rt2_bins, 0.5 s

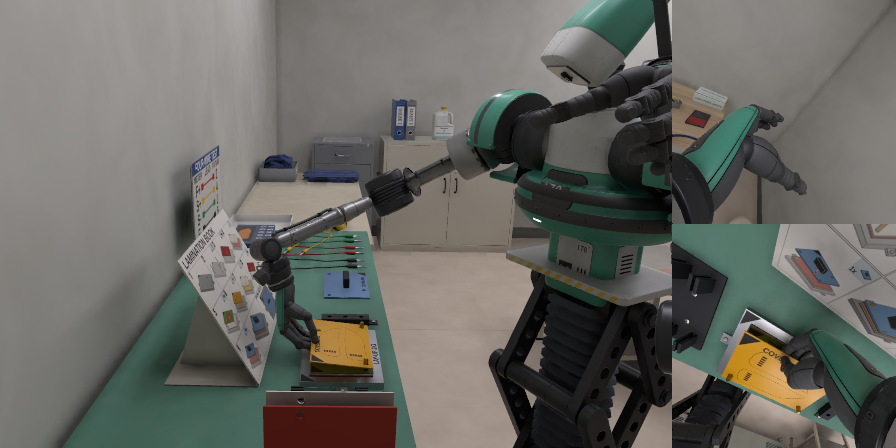R 415 -299 66, -73 50 -46, 40 -23 -89, 0, tips 19 62 113, 22 70 127, 4 71 125, -12 73 122, -27 80 109. L 507 376 585, 93 -21 -29, -25 -97 -8, 96, tips 15 12 123, 21 -106 124, 4 -106 125, -13 -107 122, -28 -104 102. Base. Camera 912 710 623, -45 -85 -26, -89 46 2

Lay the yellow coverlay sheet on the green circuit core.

0 126 128 126 119 110 128 255 126 115 137 128 139 130 128 134 130 128 130 128 128 130 128 128 128 128 128 128 128 0 128 128 128 128 128 128 128 128 128 128 128 128 128 128 128 128 128 128
